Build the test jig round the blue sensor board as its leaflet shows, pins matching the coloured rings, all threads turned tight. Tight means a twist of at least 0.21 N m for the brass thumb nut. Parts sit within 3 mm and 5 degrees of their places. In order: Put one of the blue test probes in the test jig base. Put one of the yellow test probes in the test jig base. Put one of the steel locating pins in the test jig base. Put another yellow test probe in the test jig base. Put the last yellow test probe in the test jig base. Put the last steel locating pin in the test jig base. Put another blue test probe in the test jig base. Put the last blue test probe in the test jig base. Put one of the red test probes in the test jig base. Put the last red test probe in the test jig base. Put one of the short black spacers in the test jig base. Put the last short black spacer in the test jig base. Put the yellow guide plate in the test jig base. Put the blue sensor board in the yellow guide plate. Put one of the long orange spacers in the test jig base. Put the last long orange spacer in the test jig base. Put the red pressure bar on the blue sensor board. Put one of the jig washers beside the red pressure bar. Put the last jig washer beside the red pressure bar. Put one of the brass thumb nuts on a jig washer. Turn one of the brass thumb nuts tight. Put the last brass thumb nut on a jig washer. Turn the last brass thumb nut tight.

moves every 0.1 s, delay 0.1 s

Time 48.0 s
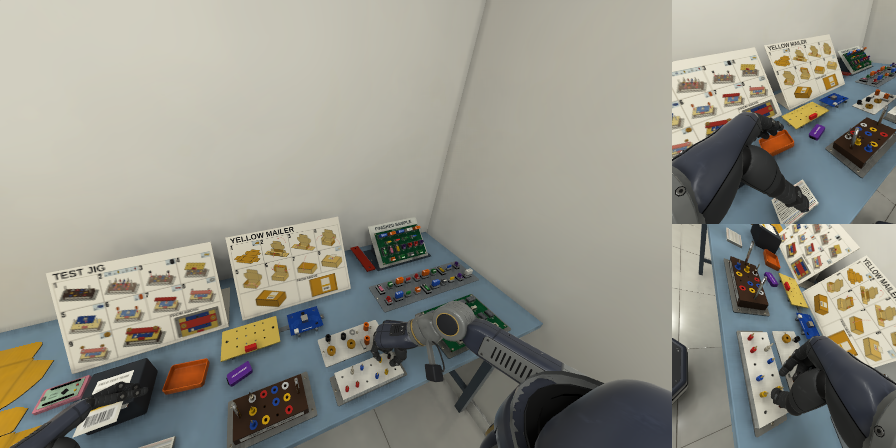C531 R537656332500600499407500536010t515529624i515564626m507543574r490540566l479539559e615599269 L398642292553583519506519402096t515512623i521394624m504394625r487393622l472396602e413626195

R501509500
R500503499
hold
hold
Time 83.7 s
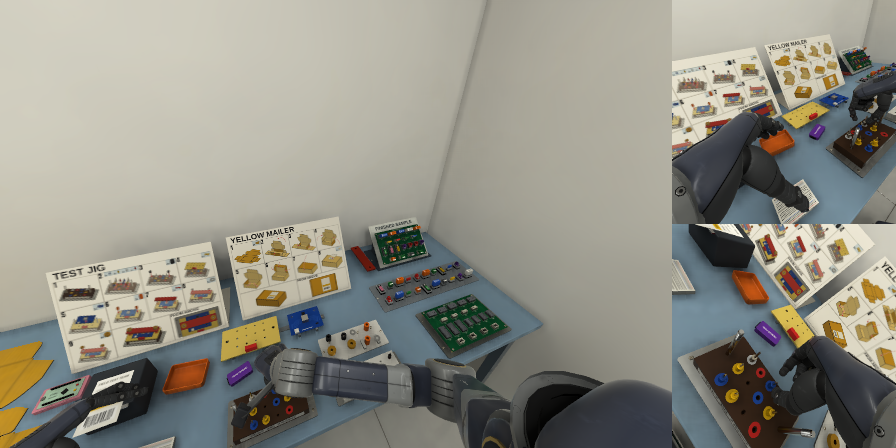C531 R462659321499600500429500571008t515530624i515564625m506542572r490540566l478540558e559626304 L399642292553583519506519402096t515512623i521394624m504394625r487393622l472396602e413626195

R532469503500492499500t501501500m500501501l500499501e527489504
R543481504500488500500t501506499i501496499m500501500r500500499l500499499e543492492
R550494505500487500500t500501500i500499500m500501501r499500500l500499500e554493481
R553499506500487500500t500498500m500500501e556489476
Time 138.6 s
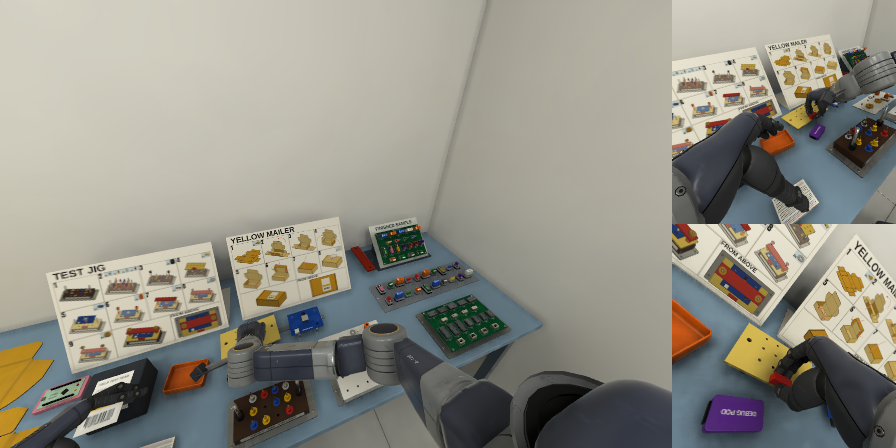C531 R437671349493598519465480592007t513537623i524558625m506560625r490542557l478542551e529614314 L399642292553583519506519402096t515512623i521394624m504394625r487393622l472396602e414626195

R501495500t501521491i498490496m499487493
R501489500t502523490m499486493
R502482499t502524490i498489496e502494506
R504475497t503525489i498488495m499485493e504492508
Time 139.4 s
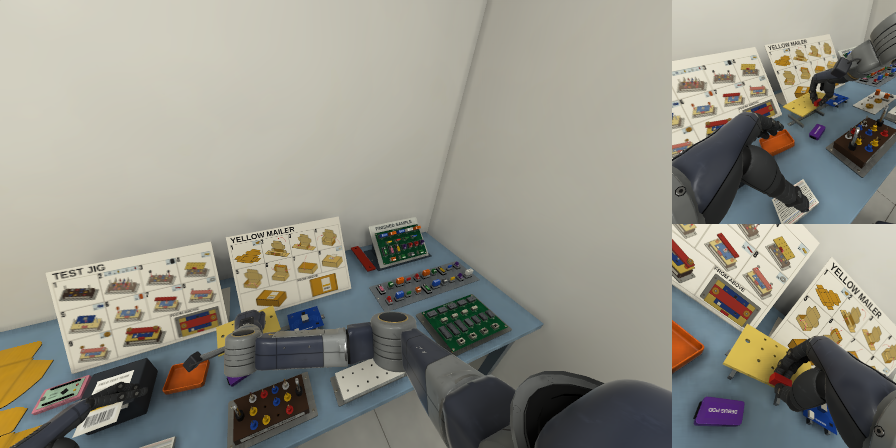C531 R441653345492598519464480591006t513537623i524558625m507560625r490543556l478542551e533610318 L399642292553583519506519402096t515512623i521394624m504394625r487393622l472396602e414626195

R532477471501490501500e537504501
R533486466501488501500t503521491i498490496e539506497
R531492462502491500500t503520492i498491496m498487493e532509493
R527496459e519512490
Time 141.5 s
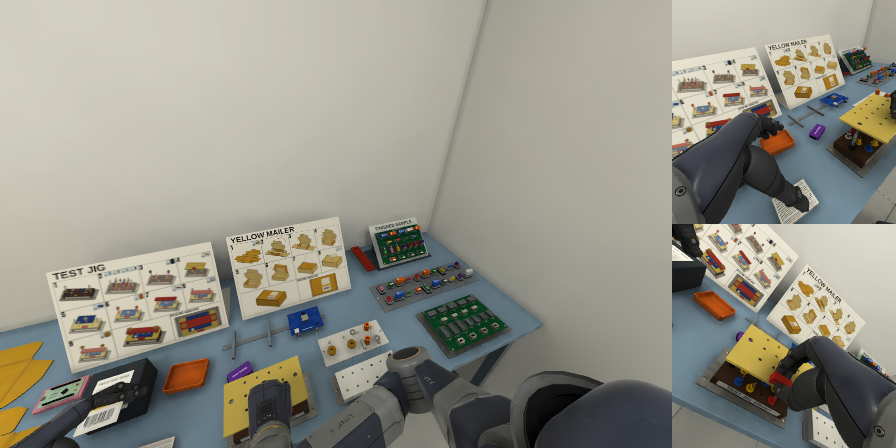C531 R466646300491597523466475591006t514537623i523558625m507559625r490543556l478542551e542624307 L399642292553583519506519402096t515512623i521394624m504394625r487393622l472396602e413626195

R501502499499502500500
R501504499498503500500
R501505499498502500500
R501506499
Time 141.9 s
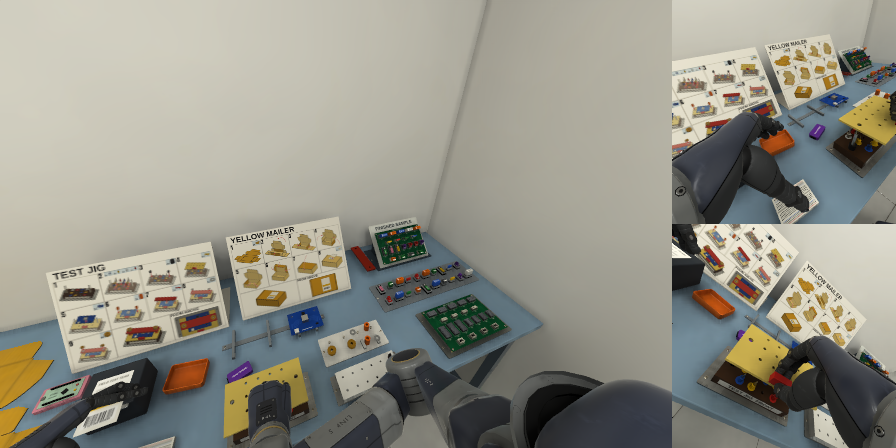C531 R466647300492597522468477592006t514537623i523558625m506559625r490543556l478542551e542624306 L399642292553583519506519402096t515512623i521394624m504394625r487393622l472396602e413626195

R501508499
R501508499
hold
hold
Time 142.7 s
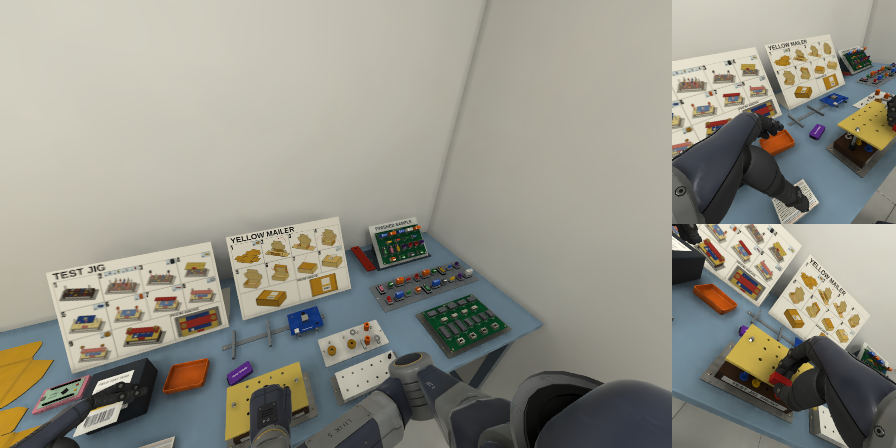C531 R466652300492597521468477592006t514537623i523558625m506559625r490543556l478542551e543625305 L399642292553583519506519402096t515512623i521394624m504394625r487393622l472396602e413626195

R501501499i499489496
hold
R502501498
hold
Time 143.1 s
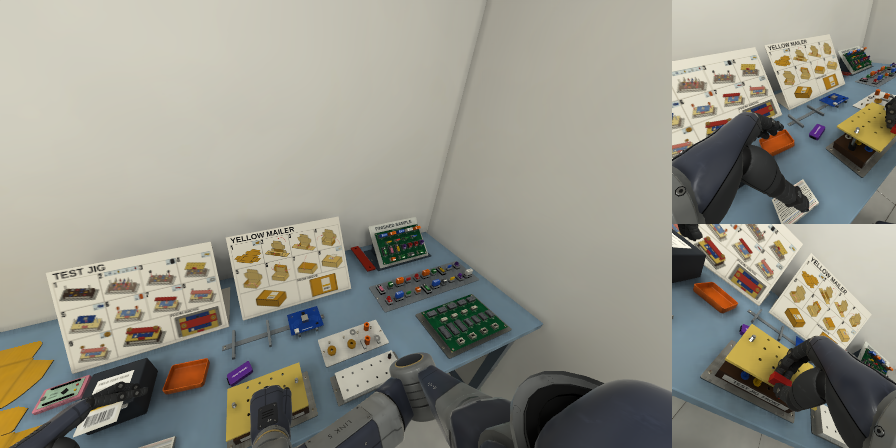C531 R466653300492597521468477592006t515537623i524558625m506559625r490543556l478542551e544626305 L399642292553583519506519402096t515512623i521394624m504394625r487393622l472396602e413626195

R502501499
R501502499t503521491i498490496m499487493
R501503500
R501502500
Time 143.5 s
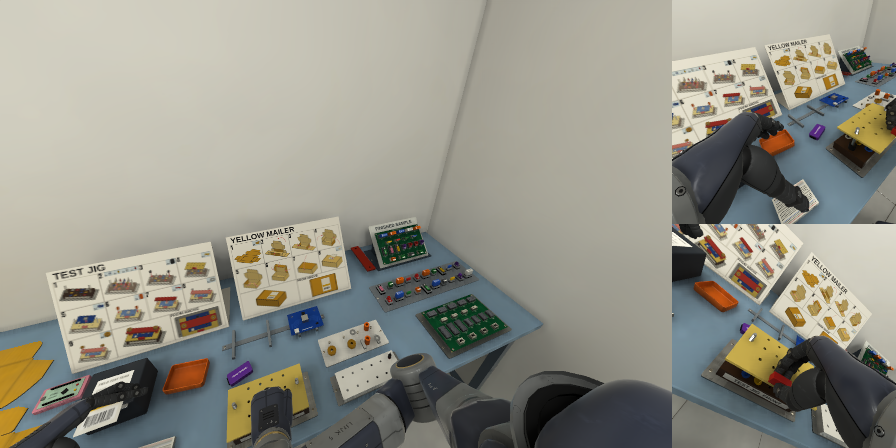C531 R466654300492597521468477592007t515537623i524558625m507559625r490543556l478542551e544626305 L399642292553583519506519402096t515512623i521394624m504394625r487393622l472396602e413626195

hold
hold
R501504500500500499500
R502509500e502499501
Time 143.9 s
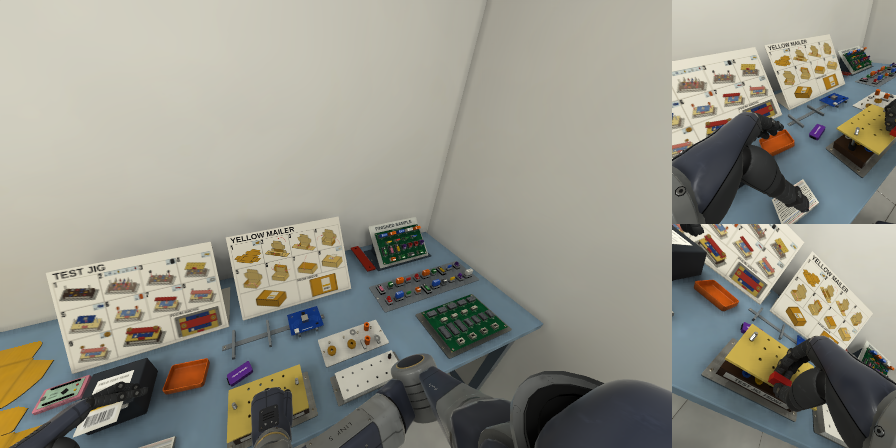C531 R466655300492597521468477592007t515537623i524558625m507559625r490543556l478542551e545626305 L399642292553583519506519402096t515512623i521394624m504394625r487393622l472396602e413626195

R502511499e503499501
R501510500
R501510499t503522491
R501509499
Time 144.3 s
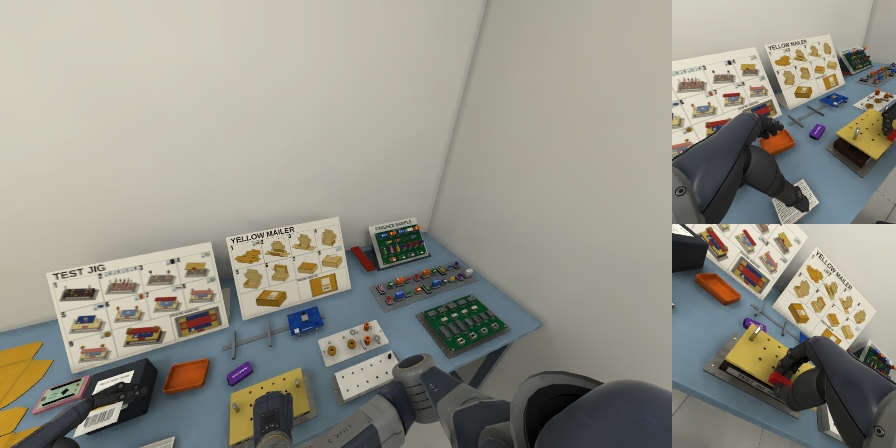C531 R466660300493598521468478592007t515537623i524558625m507559625r490543556l478542551e545626304 L399642292553583519506519402096t515512623i521394624m504394625r487393622l472396602e413626195

hold
hold
R502499500
hold
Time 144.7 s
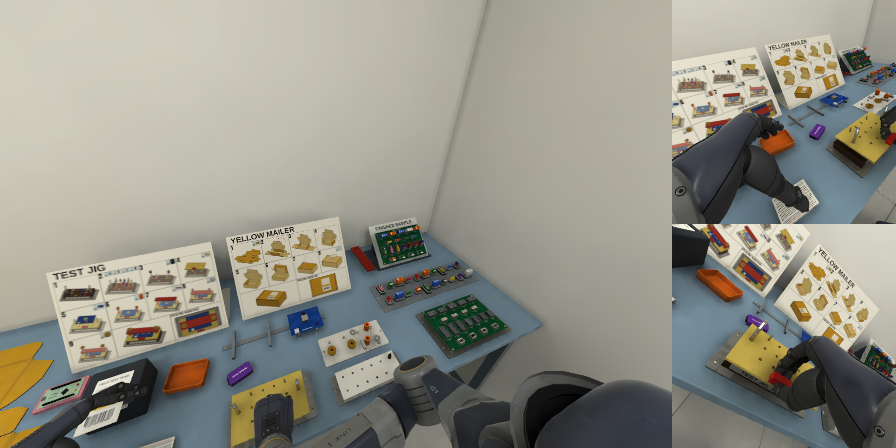C531 R466662300493598521468478592007t515537623i524558625m507559625r490543556l478542551e546627304 L399642292553583519506519402096t515512623i521394624m504394625r487393622l472396602e413626195

hold
R501499499t502517493i498492497m499490495
Rt501506498i499497499m499496498
R501500499500500500500t500499500i500501500m500501500
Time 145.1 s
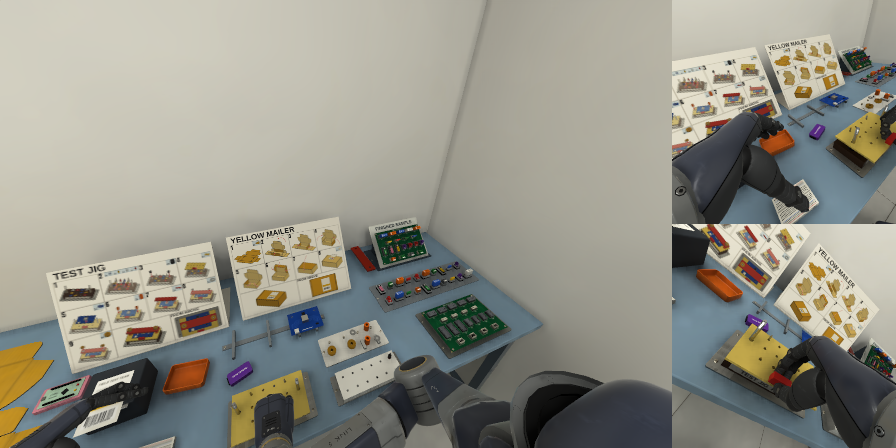C531 R466662300493598521468478592007t515537623i524559625m507559625r490543556l478542551e546627304 L399642292553583519506519402096t515512623i521394624m504394625r487393622l472396602e413626195

Rt500498500i500502500m500502500
Rt500497500i500503500m500503500
Rt500496500i500504500m500504500
Rt500495500i500504500r500498504l500498504
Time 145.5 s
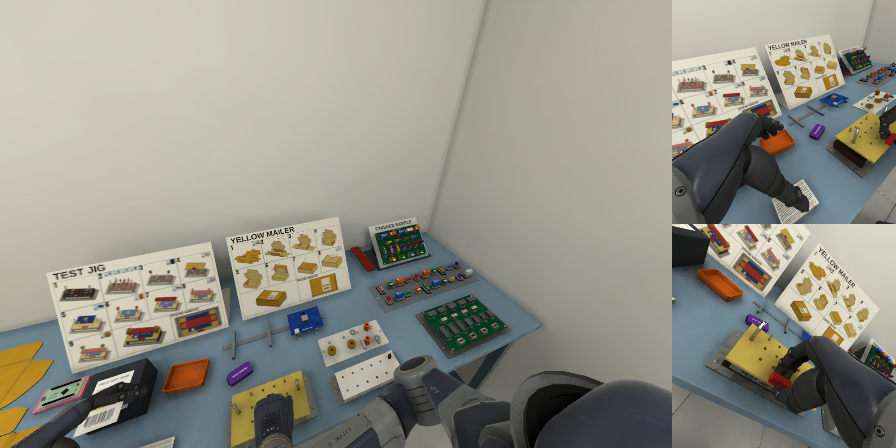C531 R466662300493598521468478592013t515533624i524561625m506562625r490543556l478542551e546627304 L399642292553583519506519402096t515512623i521394624m504394625r487393622l472396602e413626195

Rr500499503l500499503
R501498500t500497501m500501500r500498507l501498506
R501489501r500499504
R502481505r500500504l501499504
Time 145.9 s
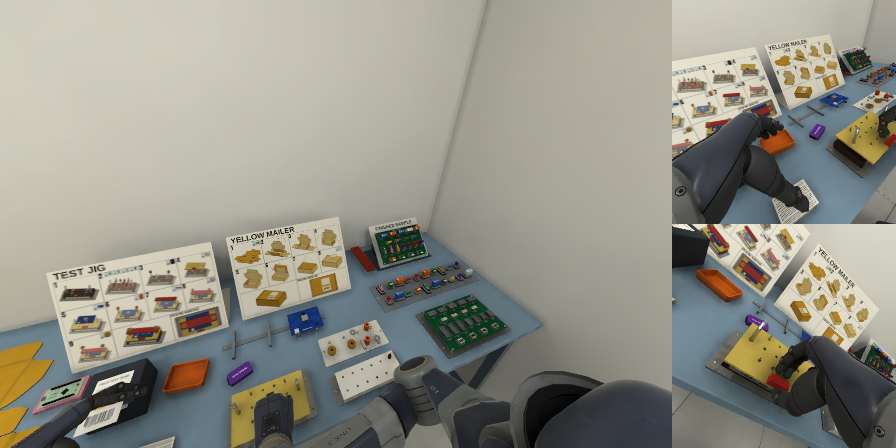C531 R466662300493598521468478592021t515529624i524565625m507565625r490541562l479539556e546627304 L399642292553583519506519402096t515512623i521394624m504394625r487393622l472396602e413626195

R504482520499499500500r500500502
R506486537t500499500i500502500m500502500r500500502l500500502e517487517
R507491547497500499500e522484518
R507494550495500498500t500498500m500502500r500499501e523485514
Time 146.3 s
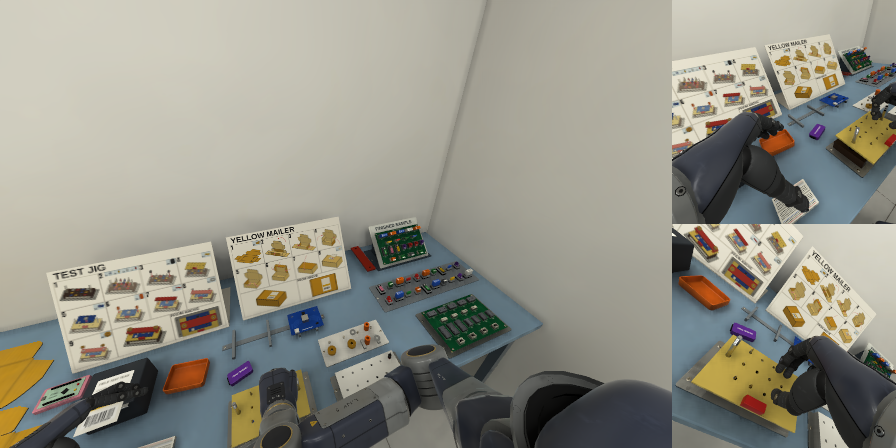C531 R468654312493598519467480592023t514528625i524566625m507566625r490541565l479539559e550623309 L399642292553583519506519402096t515512623i521394624m504394625r487393622l472396602e413626196

R508496551495499498500r500499501e521486512
R508498550495499499500i500501500m500501500e519486512
R507498550496499499500e515486510
R507499550496500499500t501498500i500502500m500502500e511486510
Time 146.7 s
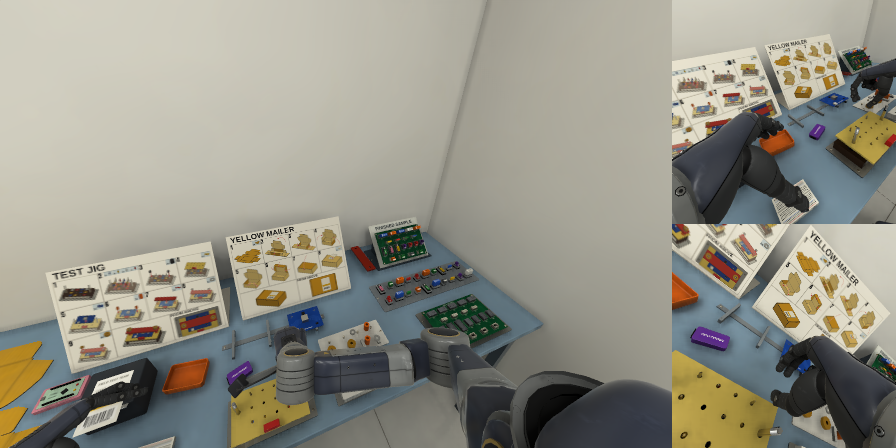C531 R470653334496599511466489593026t514526625i524567625m507567625r490540566l479539560e559617314 L399642292553583519506519402096t515512623i521394624m504394625r487393622l472396602e413626195

R507501550496500499500e507486510
R507502551496499499500t500498500i500502500m500502500e504486510
R507505550495499498500t500499500e500486510
R507508549495500498500e495487510
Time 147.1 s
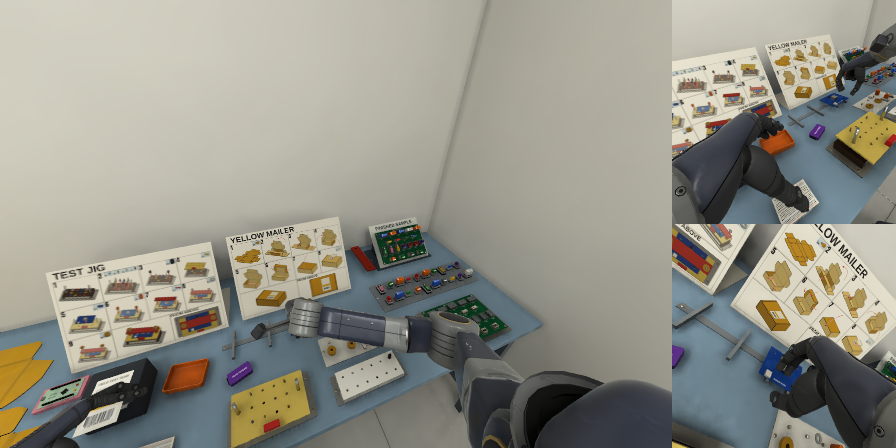C531 R473654357499600504465496593030t515524625i524569625m507569625r490540566l479539560e562610319 L399642292553583519506519402096t515512623i521394624m504394625r487393622l472396602e413626195

R506513542497500499500e494491507
R506517533e495497503
R504519519e495502500
R502517508
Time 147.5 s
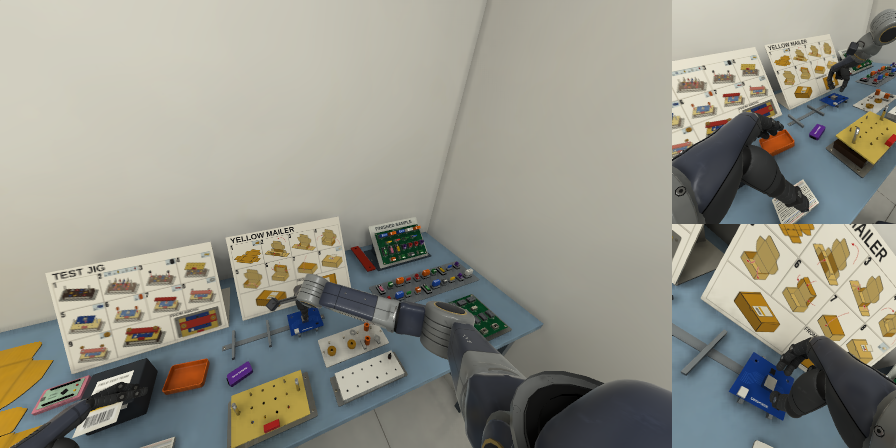C531 R475661374500600499465501593031t515524625i524570625m507570625r490540566l479539560e560606322 L399642292553583519506519402096t515512623i521394624m504394625r487393622l472396602e413626195

R501510501
hold
hold
hold
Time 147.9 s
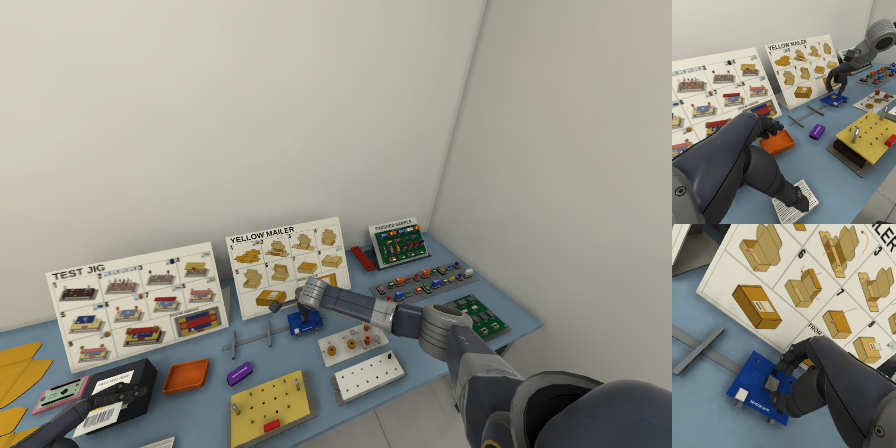C531 R475665375500600500464500593031t515524625i524570625m507570625r490540566l479539560e559607321 L399642292553583519506519402096t515512623i521394624m504394625r487393622l472396602e413626195

R501506499
R500513499501500501500t500505500i500497500m500496500
R500515499t500506500i500496500m500495500
R500512499t500506500i500496500m500495500
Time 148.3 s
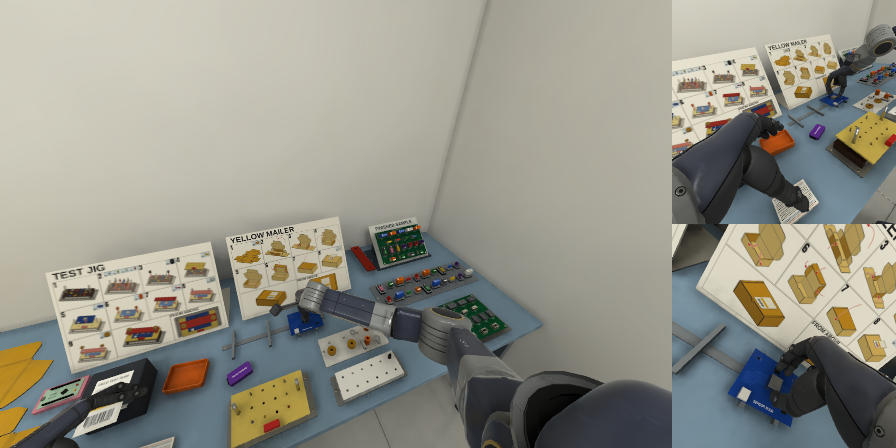C531 R475668375500600500465500594027t515526625i524568625m507568625r490540566l479539560e558609320 L399642292553583519506519402096t515512623i521394624m504394625r487393622l472396602e413626195

R501506499t500505500i500496500m500495500
Rt500502500i500496500m500495500
Rt500499500i500496500m499500500
R501500499t500505499i499500500m499499499
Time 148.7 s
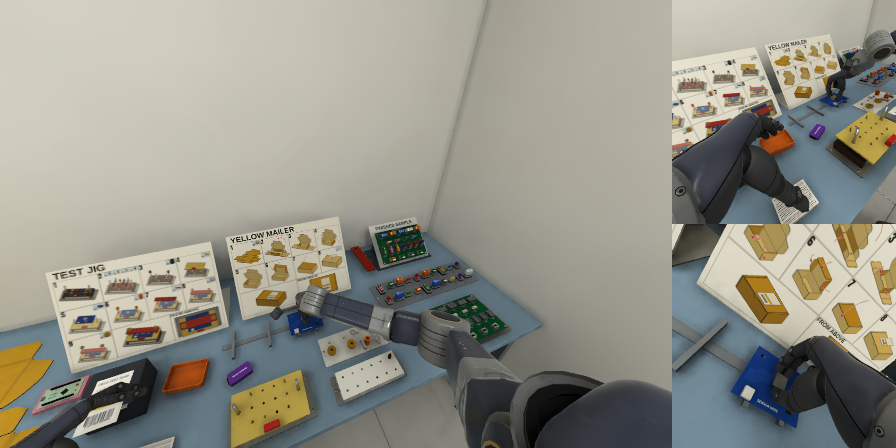C531 R475671375499600501464499593019t515529625i524564625m507563626r490540566l479539560e558610319 L399642292553583519506519402096t515512623i521394624m504394625r487393622l472396602e413626195

Rt501511497i499499499m500497498r500501498l500500498
Rt501515496i499497499m500494498r500500497l501500497
Rt501512496i500495498r500500497
Rr500500497l501501497
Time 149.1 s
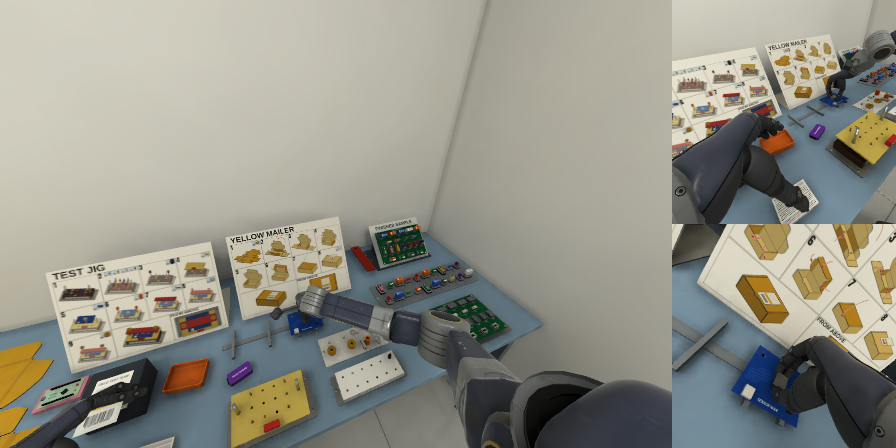C531 R475671375499600500465499593018t515532624i523565625m506564625r490540563l479539557e558610319 L399642292553583519506519402096t515512623i521394624m504394625r487393622l472396602e413626195

R501499499r500500497
R501493499i499495499r500500497l500500498
R501485499r500500497l500500498
R501477498e503490506
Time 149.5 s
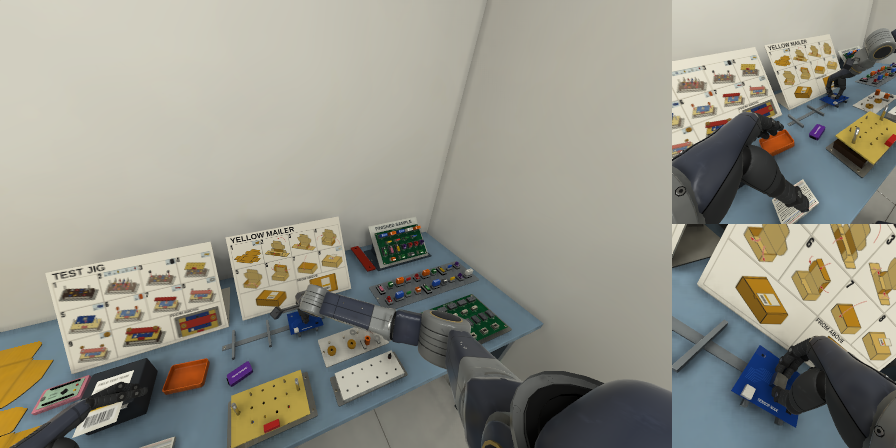C531 R475669375500600500465499593018t515532624i524564625m506564625r490540560l479540555e558610319 L399642292553583519506519402096t515512623i521394624m504394625r487393622l472396602e413626195

R501471494r500501497l500501498
R501466486
R500463476
R500468465r499501499l500501499e506495502
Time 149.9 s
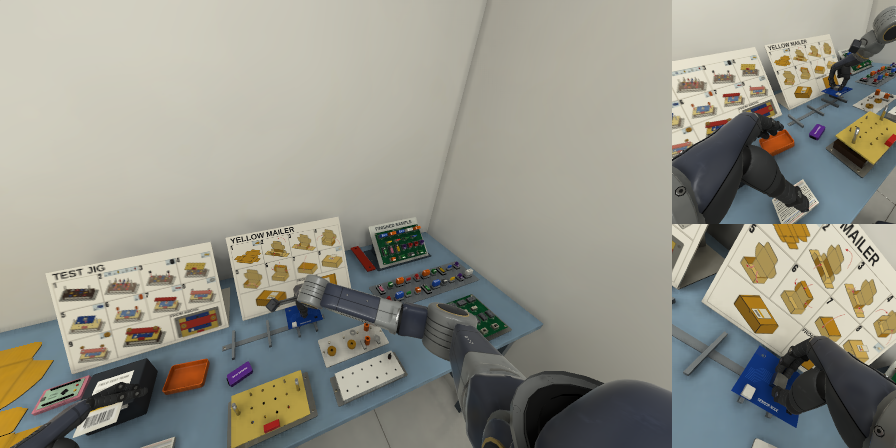C531 R475656370499600501465499594018t515532624i524564625m506564625r490541557l479540552e561607321 L399642292553583519506519402096t515512623i521394624m504394625r487393622l472396602e413626195

R500476458e505498501
R498484454e500502499
R495490452t500511497r500502499l500501499e495506497
R492495451e489507497
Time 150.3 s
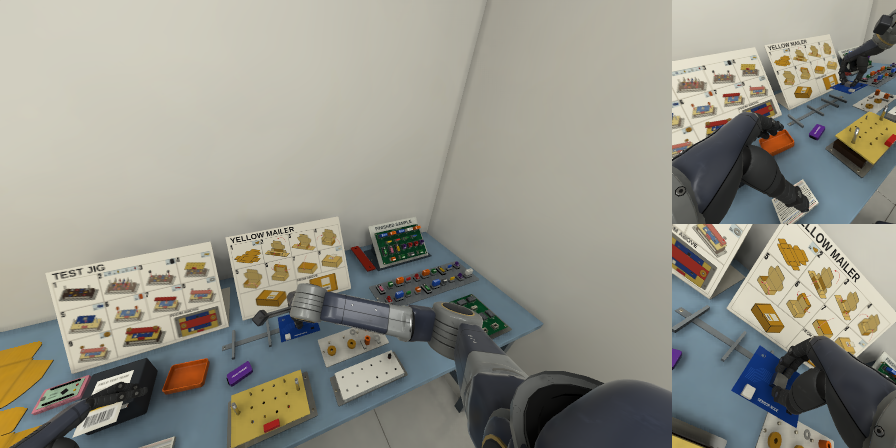C531 R474646352499600501465499594018t515532624i524564625m506564625r490542556l478541552e563606321 L399642292553583519506519402096t515512623i521394624m504394625r487393622l472396602e413626195

R490499450e485508498
R488500452e479508498
R485500452e474508498
R483500453e469506498
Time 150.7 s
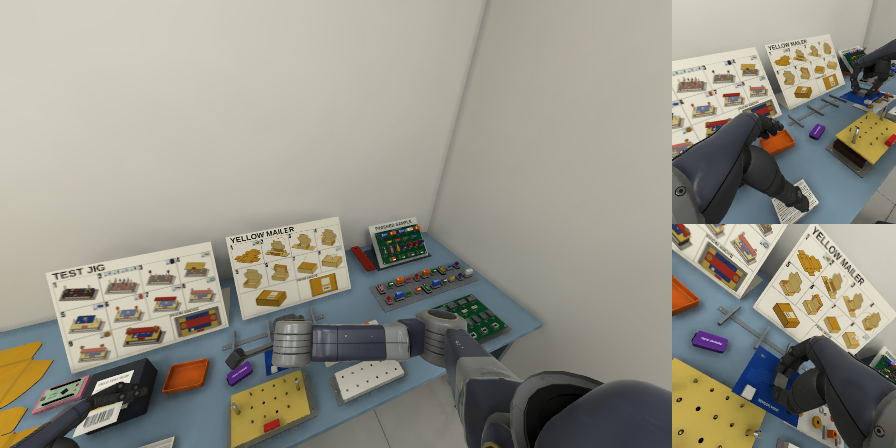C531 R469646331499600501465499594018t515532624i524564625m506564625r490543556l478542551e557610320 L399642292553583519506519402096t515512623i521394624m504394625r487393622l472396602e413626195

R483502456
R486512467
R491522478
R497522489499500500500
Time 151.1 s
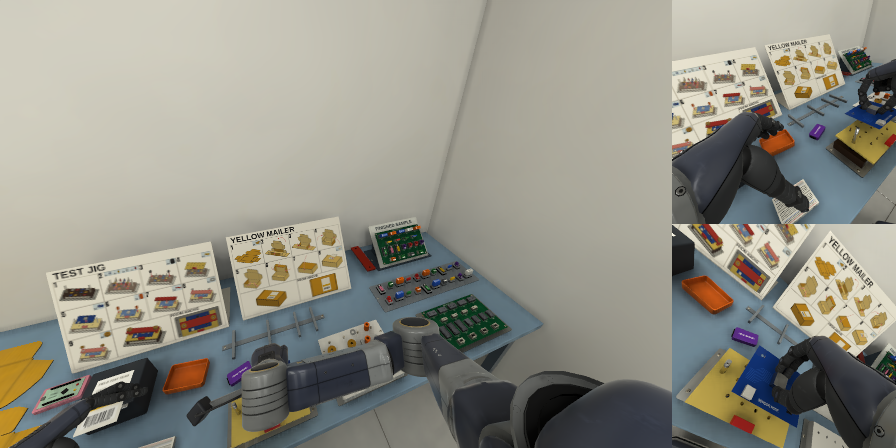C531 R462649314500600501465499594018t515532624i524564625m506564625r490543556l478542551e545613318 L399642292553583519506519402096t515512623i521394624m504394625r487393622l472396602e413626195

R500517497
R501509500
hold
hold
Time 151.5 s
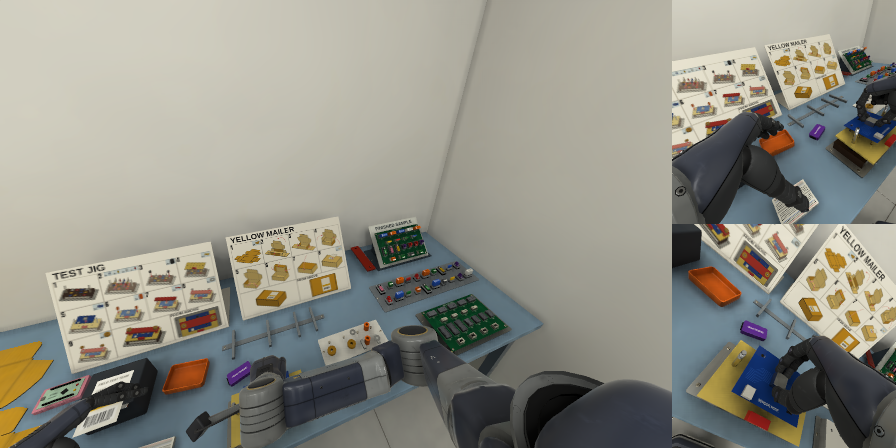C531 R461656312500600500465500594018t515532624i524564625m506564625r490543556l478542551e544616315 L399642292553583519506519402096t515512623i521394624m504394625r487393622l472396602e413626195

R501501499502499500500
R501504498504499500500e499498502
R502505498
R501505500
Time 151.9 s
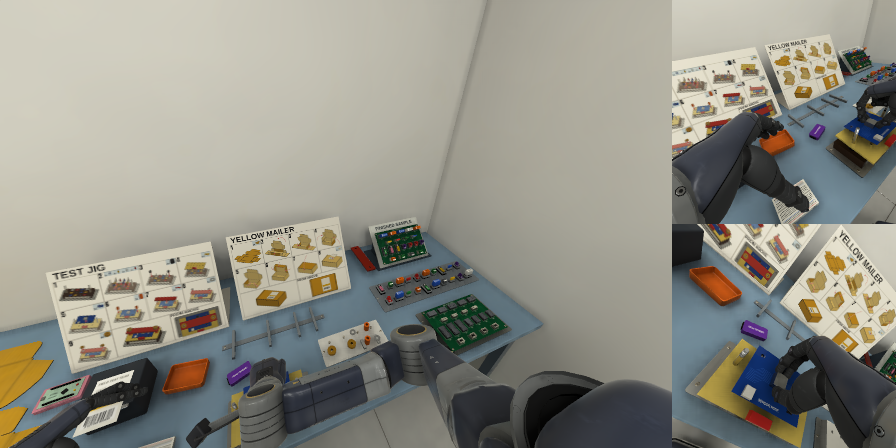C531 R461657312500600503464497593018t515532624i524564625m506564625r490543556l478542551e544616315 L399642292553583519506519402096t515512623i521394624m504394625r487393622l472396602e413626195

R501506500
R501506499
hold
hold
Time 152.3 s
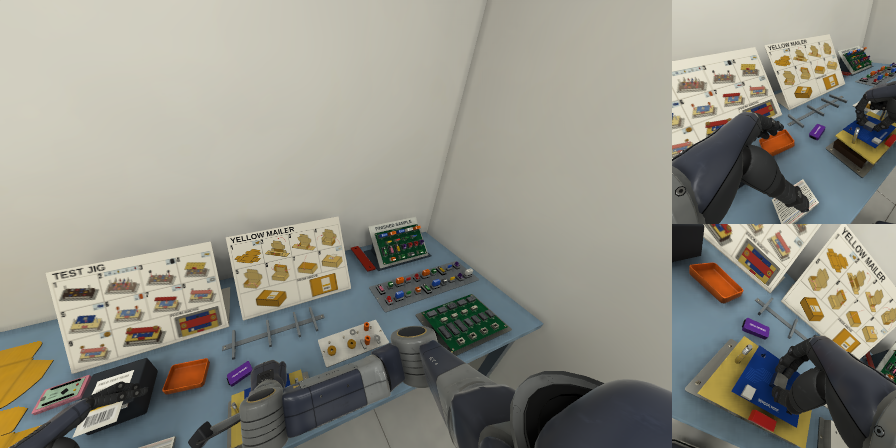C531 R461660312500600503464497593018t515532624i524564625m506564625r490543556l478542551e544617315 L399642292553583519506519402096t515512623i521394624m504394625r487393622l472396602e413626195

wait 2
R502500500t500505499i500497500m500496499
Rt501500500i500499500m500499500
R501500499t500499500i500502500m500502500
Rt500498500i500503500m500503500
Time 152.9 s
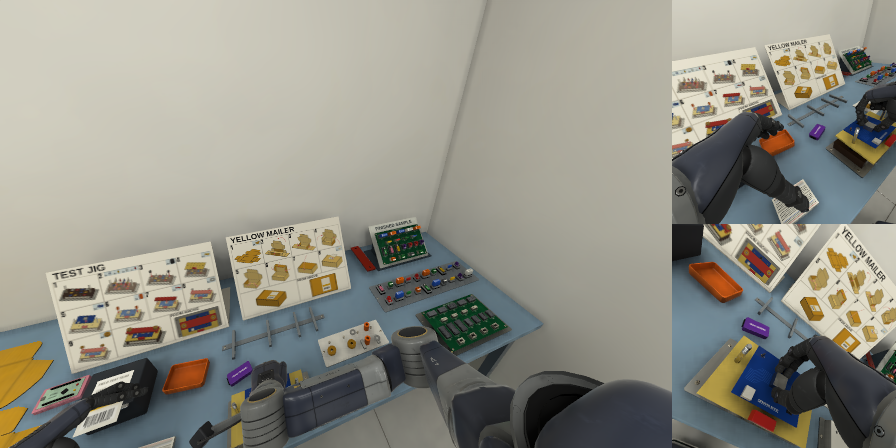C531 R462660312500600503464497593019t515530624i524564626m506564626r490543556l478542551e545617315 L399642292553583519506519402096t515512623i521394624m504394625r487393622l472396602e413626195

Rt500497500i500504500m500504500
Rm500503500
Rt500497500i500501500r500498504l501498502
Rr500499503l500499502
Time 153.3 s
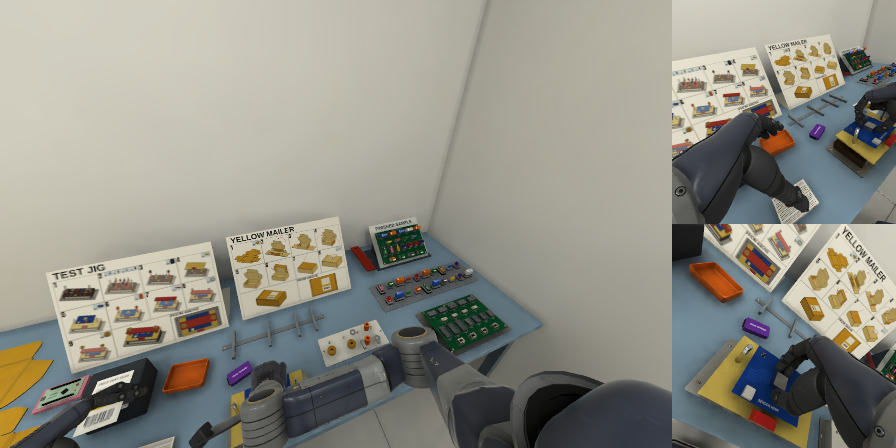C531 R462660312500600503464497593026t515527624i524568625m506569626r490543556l478542551e545617315 L399642292553583519506519402096t515512623i521394624m504394625r487393622l472396602e413626195

Rt500498500r500498507l500499504
Rr500500504l500499503
R502494500r500500504l501498504
R502483501r500500502l501499503
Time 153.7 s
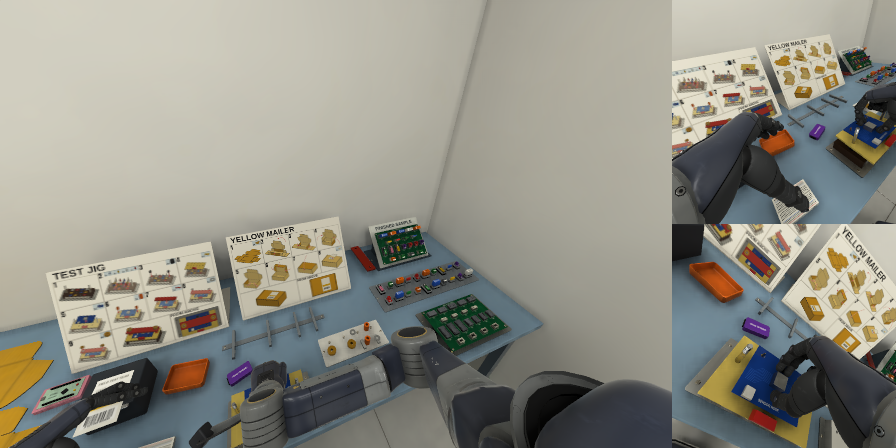C531 R462660312500600503464497593028t515525624i524568625m506569626r490541562l478540555e545617315 L399642292553583519506519402096t515512623i521394624m504394625r487393622l472396602e413626195

R507476509500499500500r500500502l501499504
R515475520500498500500l500500502e519487511
R524480531500496500500r500499501l500500502e534485511
R530488537499494500500r500499501e545487506
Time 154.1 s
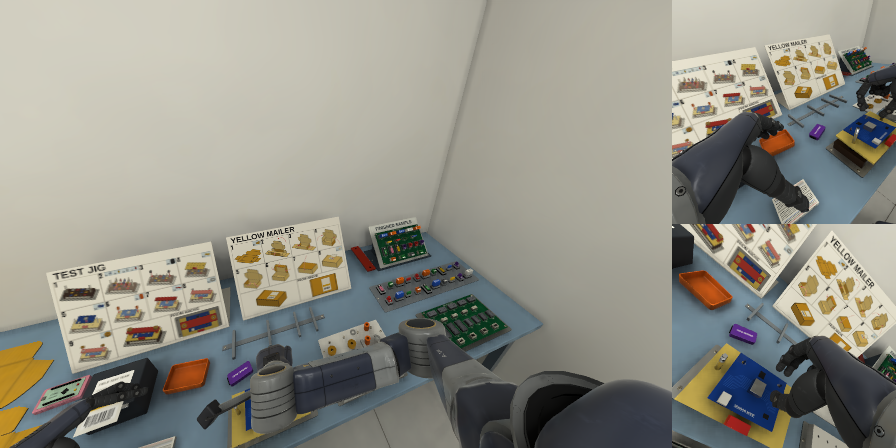C531 R466650319500600503462497592028t515525624i524568625m506569626r490541565l479539559e548614318 L399642292553583519506519402096t515512623i521394624m504394625r487393622l472396602e414626195

R534495539499493500500e550488500
R535498537500493500500r500500501e550488495
R537499535500494500500e548487491
R540499532499494500500e547486488
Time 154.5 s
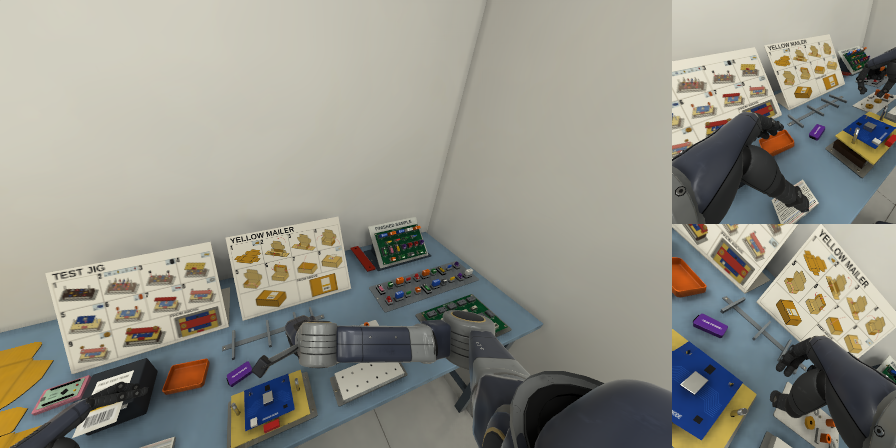C531 R480648336500600502452498588028t515525624i524568625m506569626r490541566l479539560e569608318 L399642292553583519506519402096t515512623i521394624m504394625r487393622l472396602e413626195

R543500529499494500500e546485484
R545501525499494500500e544484480
R547503521500493500500e542482477
R548505518500492500500
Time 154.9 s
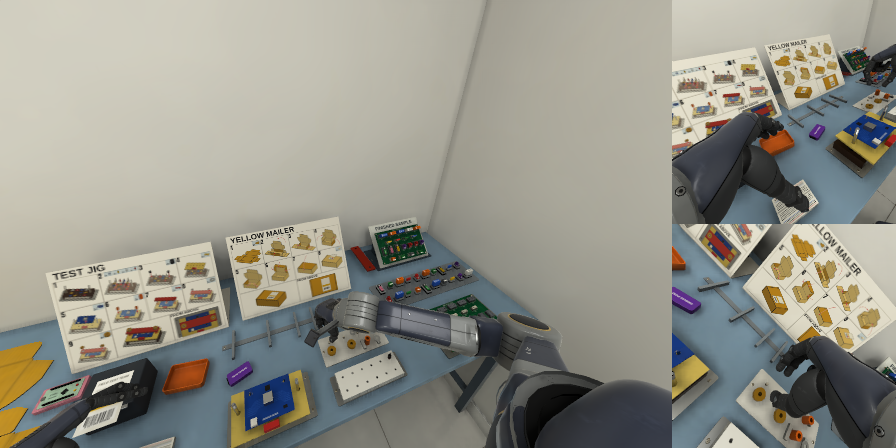C531 R499649348499600501444499583028t515525624i524568625m506569626r490541566l479539560e589602311 L399642292553583519506519402096t515512623i521394624m504394625r487393622l472396602e413626195

R549509514499492500500
R548514511499493499500
R542520509500496499500
R533526507500498500500
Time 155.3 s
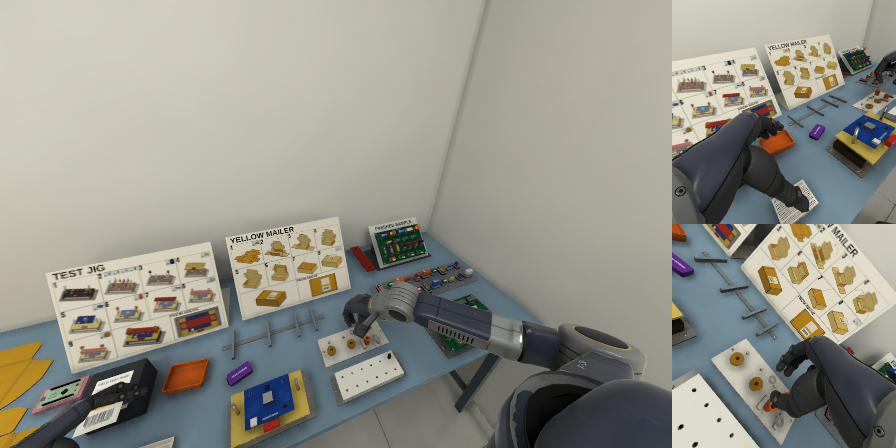C531 R520654355500600500435500576028t515525624i524568625m506569626r490541566l479539560e605594299 L399642292553583519506519402096t515512623i521394624m504394625r487393622l472396602e413626195

R522527504e505503489
R510522501e500504496
R503514499
R500506499
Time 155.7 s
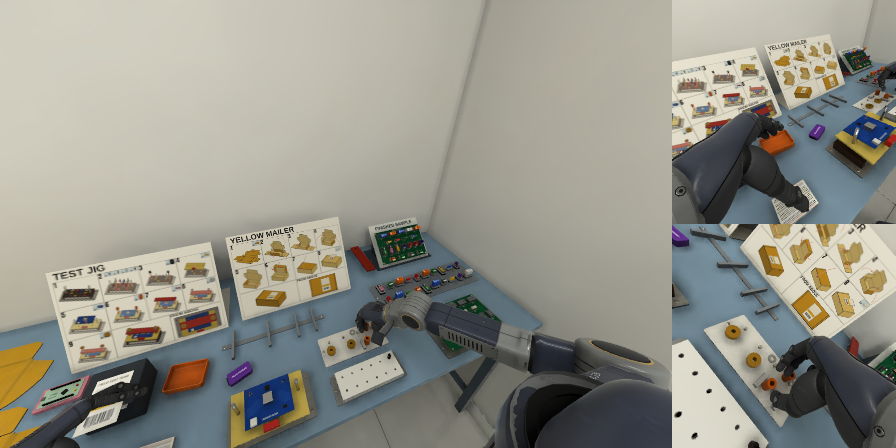C531 R528665356500600500434500576028t515525624i524568625m506569626r490541566l479539560e608595294 L399642292553583519506519402096t515512623i521394624m504394625r487393622l472396602e413626195

hold
R500499499
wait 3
R499499499
hold
